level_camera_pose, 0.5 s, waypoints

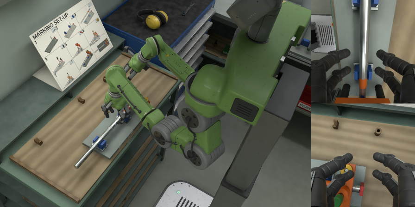R -30 1128 1174, -47 87 18, 36 0 93, 35, tips 18 -26 147, 18 26 146, -18 26 147, -18 -26 147. L -65 1194 962, 0 100 0, -86 0 51, 46, tips 18 31 147, 18 -31 146, -18 -31 146, -18 31 147. Base. Camera 1315, 7 75 66, 100 -10 0
R492782543453587518536500593035t500500500i500500500m500500500r500500500 L484799491500600500414500551046t500500500i500500500m500500500r500500500 B500500500

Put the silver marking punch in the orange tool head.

R492782544454587519536499593036 L484800491500600500414500551046t500498500i500501500m500501500r500499500
